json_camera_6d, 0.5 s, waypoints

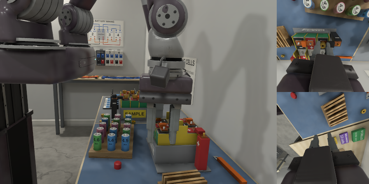R 47 88 402, -4 98 21, 100 4 -4, 32. L 70 73 694, -3 98 22, 6 -21 98, 19. Base. Camera 349, 3 -98 -21
{"right": {"position": [0.047, 0.088, 0.402], "rotation": [0.046, -0.212, 0.976, 0.998, 0.044, -0.038], "gripper": 0.032}, "left": {"position": [0.070, 0.073, 0.694], "rotation": [-0.998, -0.047, 0.052, 0.060, -0.213, 0.975], "gripper": 0.019}, "base": [0.000, 0.000, 0.000]}

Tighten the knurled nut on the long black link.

{"right": {"position": [0.047, 0.088, 0.401], "rotation": [0.046, -0.211, 0.976, 0.998, 0.047, -0.036], "gripper": 0.032}, "left": {"position": [0.070, 0.074, 0.694], "rotation": [-0.997, -0.046, 0.056, 0.065, -0.213, 0.975], "gripper": 0.034}, "base": [0.000, -0.001, 0.000]}
